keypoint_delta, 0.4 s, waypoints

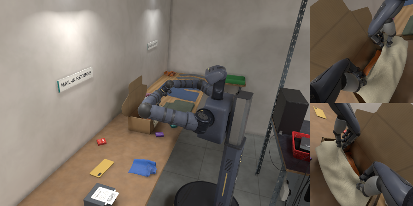R 29 800 1712, -4 100 -1, -99 -4 -16, 0, tips 16 37 124, 20 53 126, 4 50 126, -12 47 122, -27 48 110. L -29 790 1569, -3 100 3, 67 4 -74, 0, tips 16 -38 125, 23 -53 127, 4 -51 126, -12 -47 122, -28 -49 110. Base. Camera 1742, 1 41 91, 100 -3 0

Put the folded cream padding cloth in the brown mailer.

R485523506498500500498500500t503532485i499479491m501489494r500500500l500500500 L482525506497500502498500502t502468484i496521491m501509495r500500500l500499500 B500500500
